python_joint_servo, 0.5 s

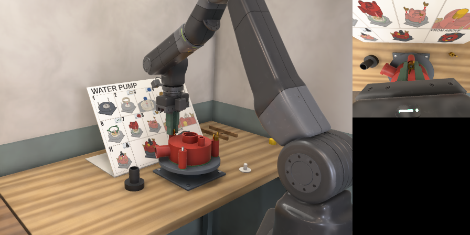R joints 26 44 75 0 62 169, 532 -299 127, 0 0 -100, -26 -97 0, 16. Torso joints 441. Base. Camera 36 652 484, 43 -86 -28, -89 -46 1
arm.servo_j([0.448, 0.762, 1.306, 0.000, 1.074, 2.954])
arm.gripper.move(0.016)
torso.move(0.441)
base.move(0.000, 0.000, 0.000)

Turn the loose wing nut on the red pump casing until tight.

arm.servo_j([0.449, 0.762, 1.304, 0.001, 1.077, 2.934])
arm.gripper.move(0.047)
